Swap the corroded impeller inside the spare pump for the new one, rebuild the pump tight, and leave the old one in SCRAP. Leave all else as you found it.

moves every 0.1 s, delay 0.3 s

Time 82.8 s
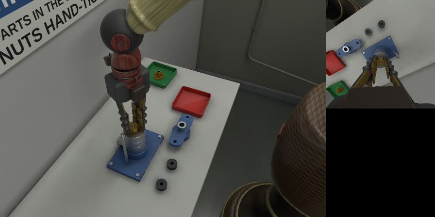C546 R481632361500600500430500428023e569502364

R502497501500492501500
hold
R502497502500500500500
hold
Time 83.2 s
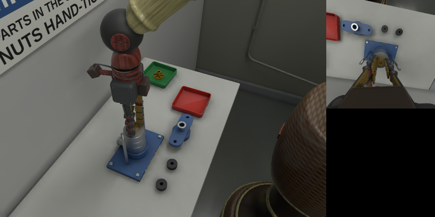C546 R481632361500600500480500402023e569502364

R501499500
hold
hold
hold
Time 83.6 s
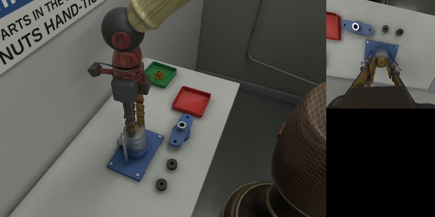C546 R481631362500600500481500402031e569501364

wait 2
R502498500500525500500
R502498500500550500500
R502498500500563500500
R501498500499564500500
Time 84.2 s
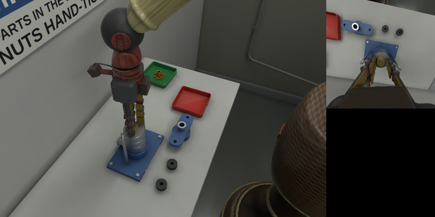C546 R481631362500600500481500402031e569502364

R501498500499564500500
R501498500499564500500
R502498500499564499500
R502498500499564499500
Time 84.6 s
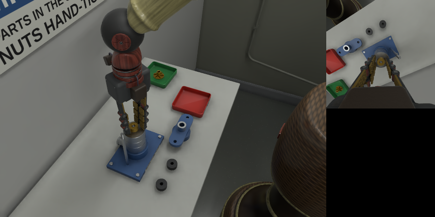C546 R481631362500600500418500443031e569502364

R501498500500564500500
R501498500500564500500
R501498500500564500500
R501498500499564500500
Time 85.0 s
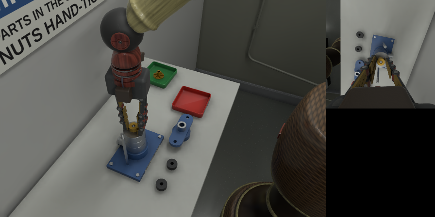C546 R481631361500600500402500519031e569502364

R501498500499564500500
R501498500499564500500
R501498501499564499500
R501498501499564499500
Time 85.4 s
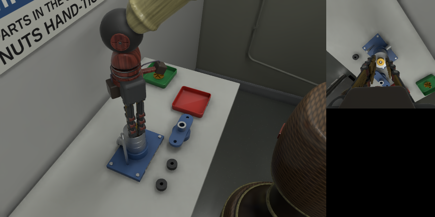C546 R481631361500600500463500593031e569502364

R501498501500564500500
R502498500500564500500
R502498500500564500500
R502498501499565500500
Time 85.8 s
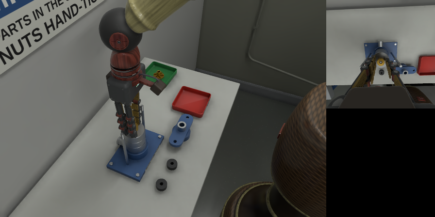C546 R481631361501600500550500587031e568502364

R501498501499564500500
R502498501499564500500
R502498500500564500500
R502498500500564500500
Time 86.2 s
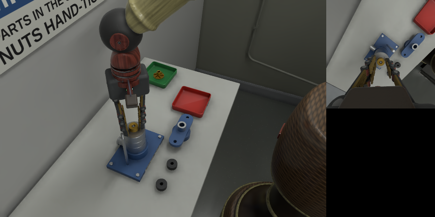C546 R481631362500600500599500514031e568502364

R502498500500564500500
R502498500499560500488
R502498500499539500500
R501498500500516500500
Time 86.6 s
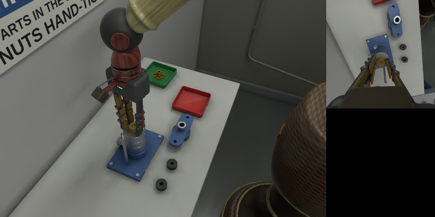C546 R481631362500600500580500440031e568502364

hold
hold
hold
R502498501
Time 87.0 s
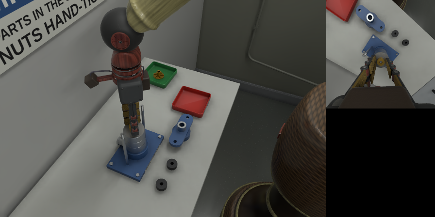C546 R481631362500600500524500403031e569502364

hold
R502498501500496500500
R502498501500475500500
R501498501500452501500
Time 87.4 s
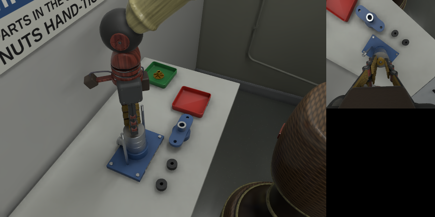C546 R481632361500600500524500403024e568502364

R501498501500439501500
R501498501501436501500
R501498500501436501500
R501498500501436501500
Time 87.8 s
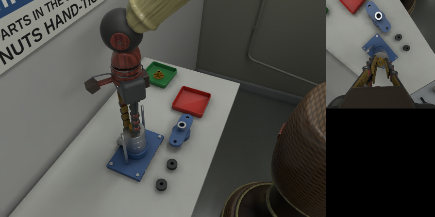C546 R481631361500600500545500411024e568502364

R501498500501436501500
R501498500501435501500
R501498500501435501500
R501498500500436501500
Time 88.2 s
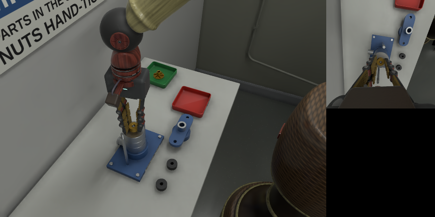C546 R481631362500600499598500478023e568502364

R501498500500436501500
R501498500500436501500
R501498500500436501500
R501498500501436501500
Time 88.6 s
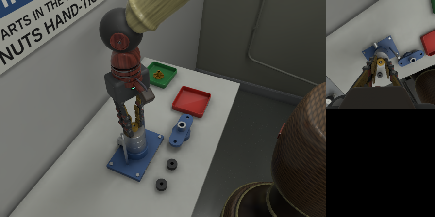C546 R481631361500600500570500571023e568502364

R502498500501436501500
R502498500501436501500
R502498500501436500500
R502498500501436500500
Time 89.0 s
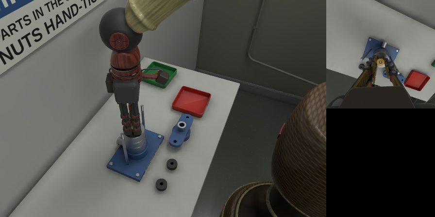C546 R481631361501600500488500599023e568502364

R502498500501436501500
R502498500501436501500
R502498500501436501500
R502498500501435501500
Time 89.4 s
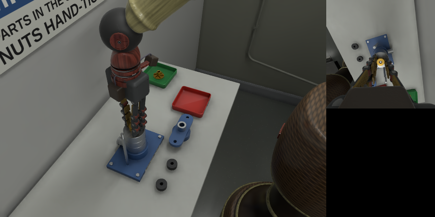C546 R481631361501600500415501552023e568502364

R502498501500435501500
R502498501500436500500
R502498501500436500500
R502498501501440501515
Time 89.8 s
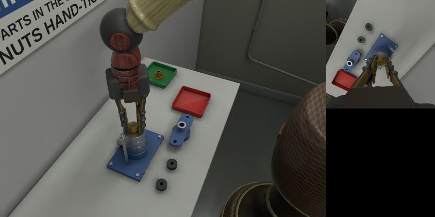C546 R481631361500600500406500466023e569502364

R502498501501461501508
R502498501500484500500
hold
hold
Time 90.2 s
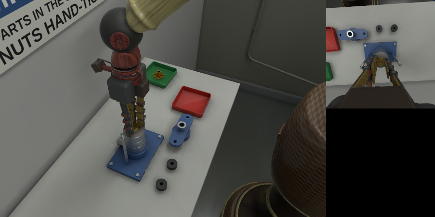C546 R481631361500600500467500406023e569502364

hold
hold
hold
hold
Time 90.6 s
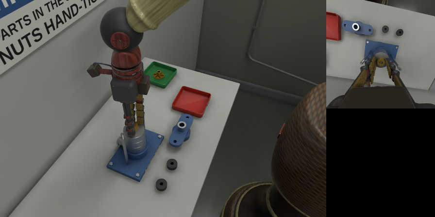C546 R481631362500600500481500402032e569502364

R501498500500525501500
R501498500500550500500
R502498500500563500500
R502498500499564500500
R502498500499564500500
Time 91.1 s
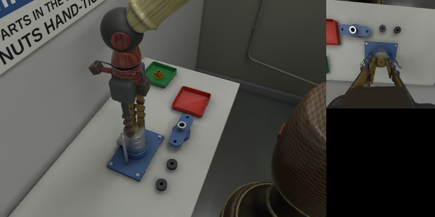C546 R481631362500600500460500408032e569502364

R501498500499564500500
R501498500500564499500
R501498499500564499500
R501498500500564500500
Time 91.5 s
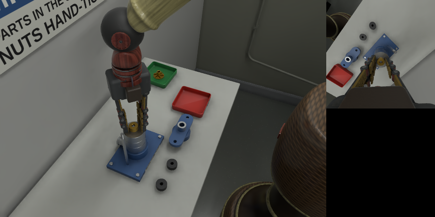C546 R481631362500600500407500463032e569501364

R501498500500564500500
R502498500499564500500
R501498500499564500500
R501498501499564500500
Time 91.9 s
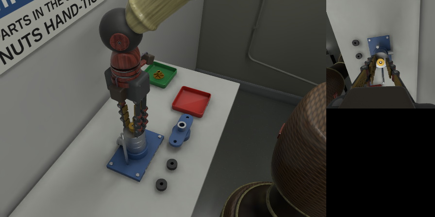C546 R481631361500600501420500559032e569502364

R501498501500564500500
R502498501500564500500
R502498500499564500500
R501498500499564500500
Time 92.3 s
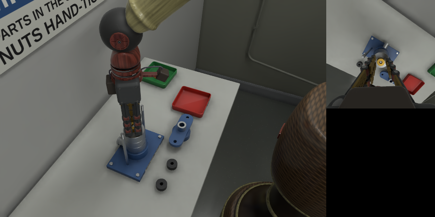C546 R481631361500600500485500599032e568502364

R501498501499564500500
R501498501499564500500
R502498500499564500500
R502498500499564500500
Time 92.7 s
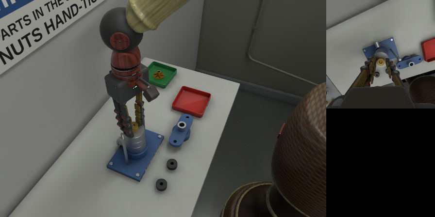C546 R481631361500600500576500565032e569502364

R502498500500564500500
R502498501500564499500
R502498500499564500500
R501498501499565500500
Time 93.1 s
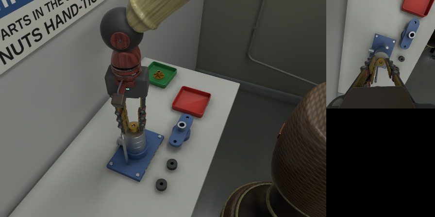C546 R481631362500600500598500481032e569502364

R502498501499560500488
R502498500500539500500
R502498500500516500500
hold
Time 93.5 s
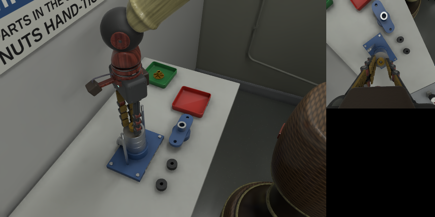C546 R481631362500600500546500411032e569501364

hold
hold
R501498501500496500500
R501498501501475501500
